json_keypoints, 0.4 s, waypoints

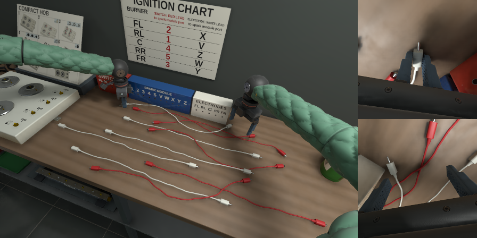R 895 -430 76, 0 0 -100, -67 -74 0, 101. L 908 171 13, 0 0 -100, 89 46 0, 19. Base. Camera 231 -292 663, 71 16 -69, 29 -96 7
{"right": {"points": [895.8, -429.6, 196.4, 935.8, -384.7, 76.2, 854.8, -474.5, 76.5]}, "left": {"points": [907.7, 171.5, 132.6, 924.7, 180.4, 12.6, 890.6, 162.5, 12.6]}, "base": [0.0, 0.0, 0.000]}

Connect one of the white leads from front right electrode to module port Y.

{"right": {"points": [895.6, -428.7, 198.1, 922.4, -398.7, 78.0, 867.6, -458.3, 78.2]}, "left": {"points": [906.4, 171.8, 138.3, 915.4, 176.3, 18.3, 897.7, 167.0, 18.3]}}
